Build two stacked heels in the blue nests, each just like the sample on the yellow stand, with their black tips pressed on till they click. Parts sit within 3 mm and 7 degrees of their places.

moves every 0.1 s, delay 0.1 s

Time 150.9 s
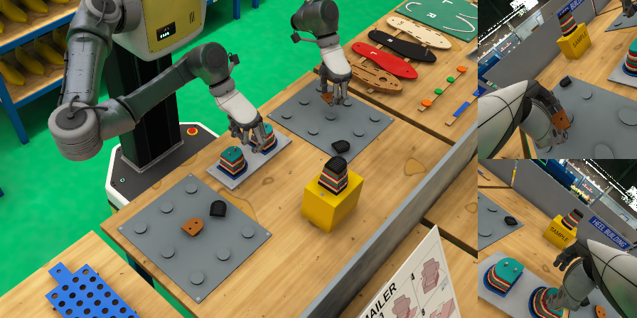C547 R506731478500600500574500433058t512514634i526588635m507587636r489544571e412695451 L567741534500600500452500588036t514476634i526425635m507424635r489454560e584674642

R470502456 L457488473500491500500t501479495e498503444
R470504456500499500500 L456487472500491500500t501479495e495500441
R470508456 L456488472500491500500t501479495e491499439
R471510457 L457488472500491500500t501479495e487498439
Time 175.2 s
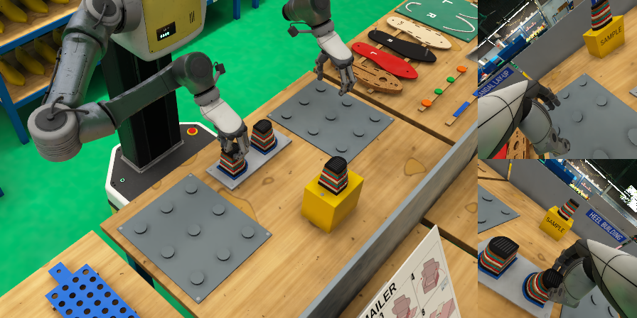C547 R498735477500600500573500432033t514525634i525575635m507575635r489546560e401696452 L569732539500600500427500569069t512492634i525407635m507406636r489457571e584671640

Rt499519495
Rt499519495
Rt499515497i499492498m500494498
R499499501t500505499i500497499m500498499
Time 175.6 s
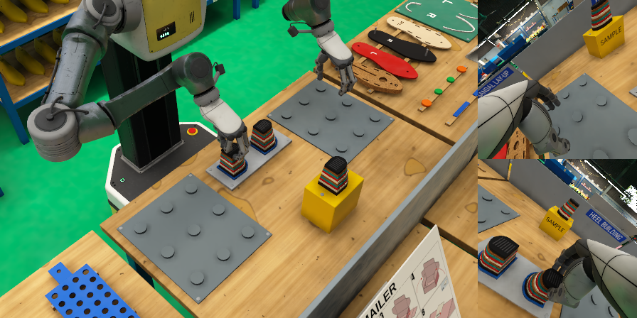C547 R498735477500600500573500432034t514525634i525575635m507575635r489546560e400696452 L569732539500600500427500569069t512492634i525407635m507406636r489457571e584671640

R499498501t500499500i500501500m500501500
hold
Ri500501500
R499497501t500499500i500501500m500501500
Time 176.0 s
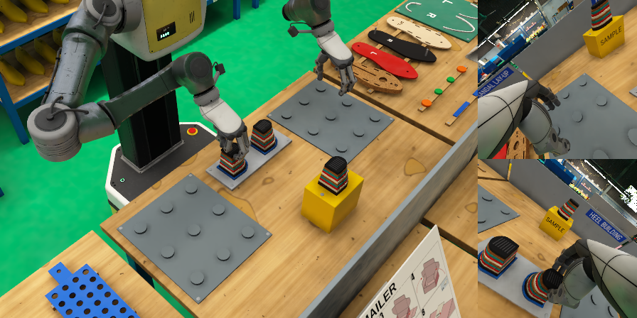C547 R498735477500600500573500432037t514523634i525577635m507576635r489546560e400696452 L569733539500600500427500569069t512492634i525407635m507406636r489457571e584671640

R499495501t500497500i500503500m500503500
R500491501t499495500i500505500m500506500r500499503
R500488501t500502500i500498500m500498500r500497511
R502488501t501505500i500495500m500495500
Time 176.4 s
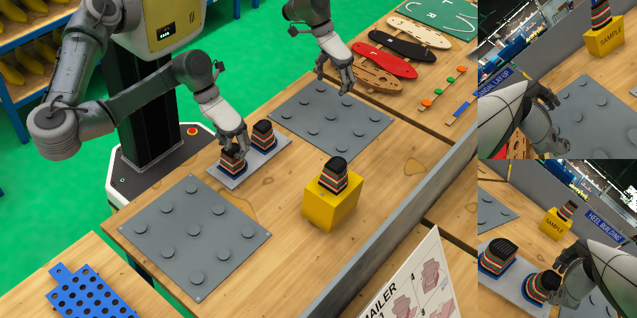C547 R498733477500600500573500432045t514520634i526581635m507581635r489545563e401695452 L569732539500600500427500569069t512492634i525407635m507406636r489457571e584671640

R503491502
Rt501504500i500495500m500495500
Rt501503500i500495500m500495500
Rt500503500i500495500m500495500
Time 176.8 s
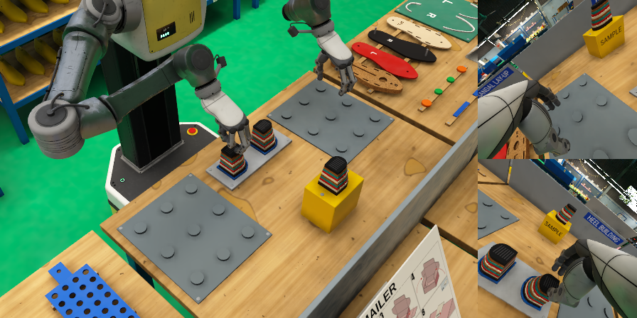C547 R499730477500600500573500432031t515526634i526574635m507573635r489543571e402693451 L569733539500600500427500569069t512492634i525407635m507406636r489457571e584671640

Rt500503500i500495500m500495500
Rt501503500i500495500m500495500
Rt501504500i500495500m500495500
Ri500495500m500495500
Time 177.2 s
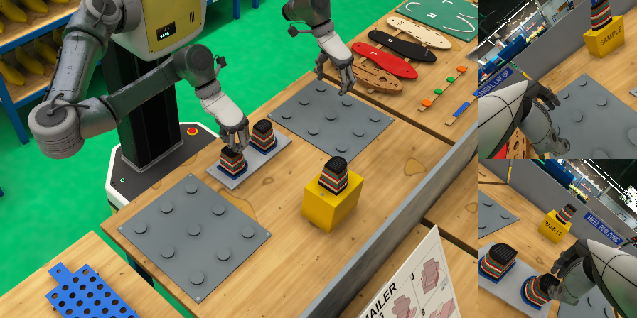C547 R499730477500600500573500432021t515530634i526567635m507567635r489543571e402693451 L569732539500600500427500569069t512492634i525407635m507406636r489457571e584671640

Rt501504500i500495500m500495500
Rt501504500i500495500m500495500
Ri500495500m500495500
Rt501504501i500494500m500495500
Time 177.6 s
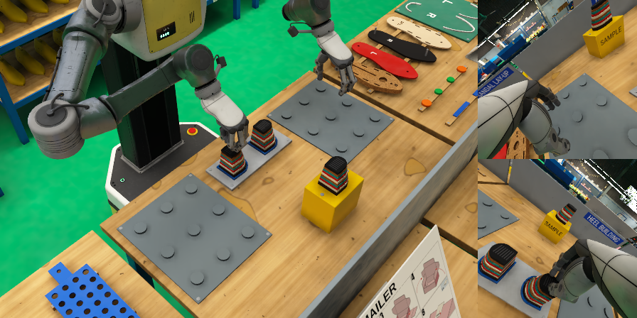C547 R499730477500600500573500432010t516534634i526561636m507560635r489543571e402693451 L569732539500600500427500569069t512492634i525407635m507406636r489457571e584671640

Ri500495500m500495500
Rt501505500
Rt501506500
R500499500501500499500t501506500
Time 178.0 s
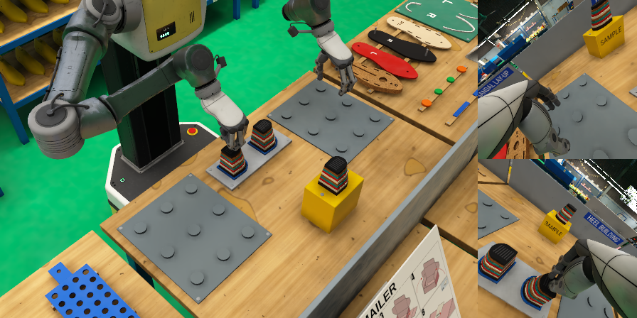C547 R499730477500600500573500432000t517539635i526555636m507555636r489543571e402693451 L569732539500600500427500569069t512492634i525407635m507406636r489457571e584671640

R499500500502500498500t501505500
R498500500503500497500t500504499i499498499m500499499
R498500500503500497500t501508497i499495498m499496498r500500498
R499500500503500497500t501511496i498494498m499495497r500500497
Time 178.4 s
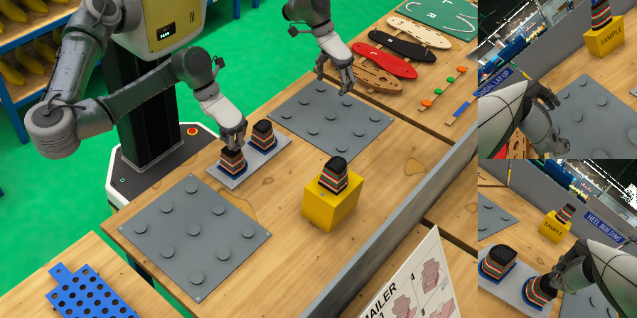C547 R498730477503600503573500432000t517544635i525555635m507554635r489543571e400693452 L569732539500600500427500569069t512492634i525407635m507406636r489457571e584671640

R499501500503500497500t500504498i499498499m500498499r500500497
R499501500503500497500t500503499r500500497
R499500500502500497500t500503499i500498499r500500497
R498500500502500497500r500501497
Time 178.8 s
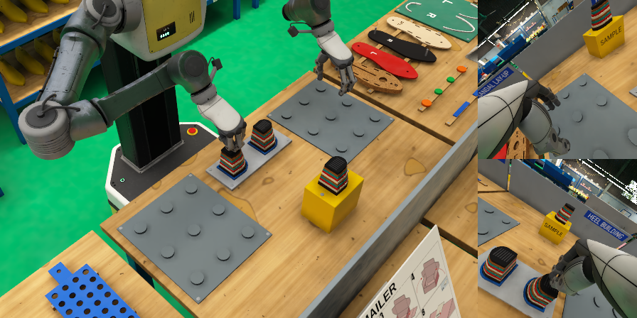C547 R498731477506600507573500432000t517544634i525555635m507553635r489543567e397694452 L569732539500600500427500569069t512492634i525407635m507406636r489457571e584671640

R498500500503500498500
R499503500502500498500
R500506500501500499500
R500509501
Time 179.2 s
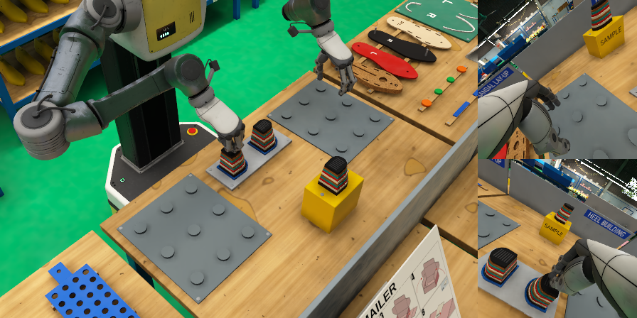C547 R498732477510599510573500432000t517544634i526555635m507553635r489544565e394695453 L569732539500600500427500569069t512492634i525407635m507406636r489457571e584671640

R500510502t500504499r500500501
R499513502t500505498i499497499
R499516502t501512496i498494498m499496499
R500516502t502519492i497490496m499493497r500501498
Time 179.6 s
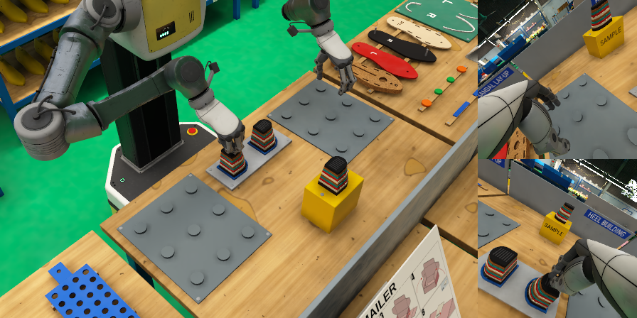C547 R498733477510599509573499432000t518544634i526555635m507552633r489544566e394696453 L569732539500600500427500569069t512492634i525407635m507406636r489457571e584671640

Rt502519492r500501497
R501516502497500505500t502518493
R502515503491500510500t502518493r500501497e527503497
R503515503487501514500t502518493
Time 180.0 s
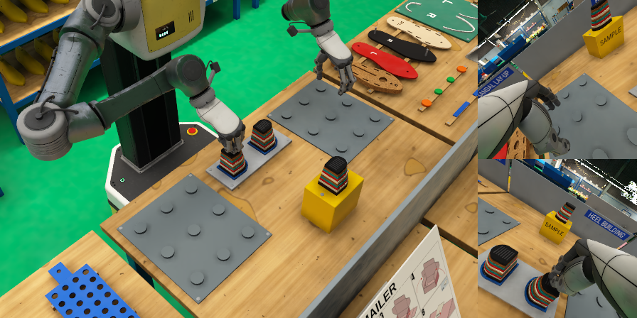C547 R498733477507600505573499432000t518545633i525554635m506550633r489545563e395697453 L569732539500600500427500569069t512492634i525407635m507406636r489457571e584671640

R502516503487501514500t502518493
R501516502491500511500t502518493
Rt502519493
Rt502519493
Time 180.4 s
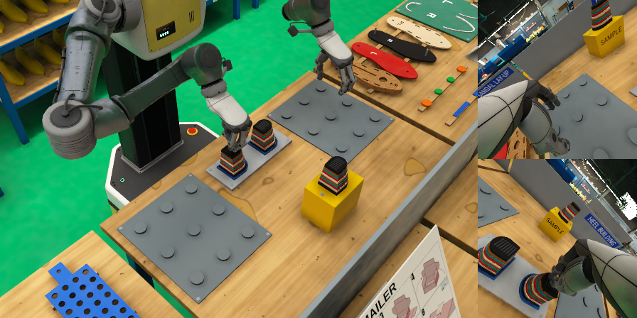C547 R499733477492599490573499432000t518544634i525552635m506550633r489546561e409694451 L569732539500600500427500569069t512492634i525407635m507406636r489457571e584672640

Rt502519493
R497516500t502519492
R498508500t502519492
R498497500t502519492
R493490494504500497500t502519493
